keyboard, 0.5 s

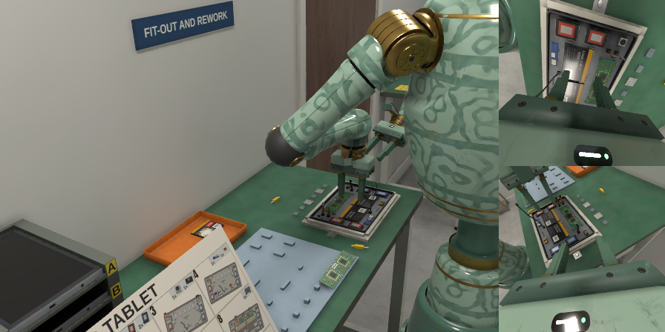R 366 612 1390, -71 51 -49, -57 0 82, 50. L 256 641 1183, 0 100 1, -83 -1 55, 45. Base. Camera 717, -2 41 91, 100 5 0

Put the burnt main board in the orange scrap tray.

L> a23 f21 w57 x5
